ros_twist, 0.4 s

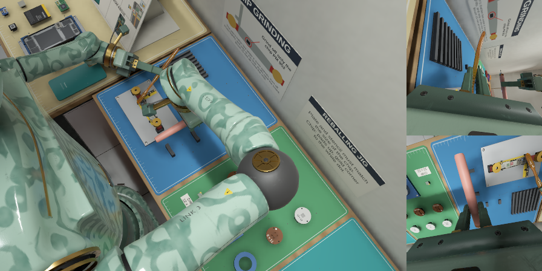R 388 39 142, 7 0 -100, 0 100 0, 19. L 415 248 65, 66 -74 -15, -26 -41 87, 9. Base. Camera 189 -283 990, 23 29 -93, 84 -55 3

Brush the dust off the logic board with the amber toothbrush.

right_twist: {linear: {x: 0.000, y: 0.000, z: 0.000}, angular: {x: 0.00, y: 0.00, z: 0.00}}
right_gripper: {position: 0.000}
left_twist: {linear: {x: 0.012, y: -0.039, z: 0.029}, angular: {x: 0.00, y: 0.00, z: 0.00}}
left_gripper: {position: 0.000}
cmd_vel: {linear: {x: 0.000, y: 0.000}, angular: {z: 0.000}}
